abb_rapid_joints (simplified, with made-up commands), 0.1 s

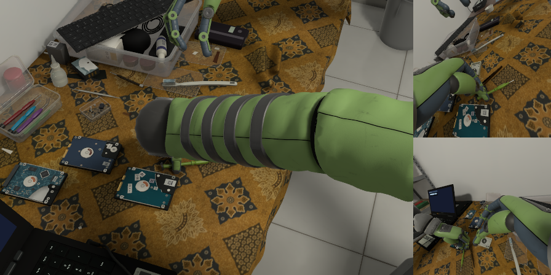R joints 33 58 57 74 -17 31 0, 796 -103 912, -10 76 -64, 97 21 10, 30, tips 15 19 147, 23 64 144, 6 64 144. L joints -17 57 -16 69 35 39 -76, 775 47 755, -1 1 -100, -53 85 2, 0, tips 16 -34 146, 15 -51 144, 6 -35 79. Torso joints 312. Camera 531 489 1453, 24 -58 -78, -92 -38 0
T_ROB_R: MoveAbsJ [32.6,57.9,57.1,73.5,-16.6,31.5,0.5], v10, fine, tool0;
T_ROB_R: g_MoveTo 29.8;
T_ROB_R: Set_thumb [15.4,19.2,146.6];
T_ROB_R: Set_index [22.8,64.1,143.6];
T_ROB_R: Set_middle [6.0,63.9,143.6];
T_ROB_L: MoveAbsJ [-17.4,57.3,-16.5,69.0,35.3,39.1,-75.5], v10, fine, tool0;
T_ROB_L: g_MoveTo 0.0;
T_ROB_L: Set_thumb [16.1,-34.1,146.0];
T_ROB_L: Set_index [15.2,-51.4,143.8];
T_ROB_L: Set_middle [6.4,-35.1,79.1];
Set_torso [312.3];

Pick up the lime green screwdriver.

T_ROB_R: MoveAbsJ [32.6,58.0,57.1,73.5,-16.6,31.5,0.5], v10, fine, tool0;
T_ROB_R: Set_thumb [15.3,17.7,146.1];
T_ROB_R: Set_index [22.8,64.2,143.7];
T_ROB_R: Set_middle [6.0,64.1,143.7];
T_ROB_L: MoveAbsJ [-17.4,57.5,-16.6,68.8,35.2,39.2,-75.4], v20, fine, tool0;
T_ROB_L: Set_thumb [15.2,-39.7,145.9];
T_ROB_L: Set_index [15.5,-47.0,142.5];
T_ROB_L: Set_middle [6.4,-35.1,75.0];
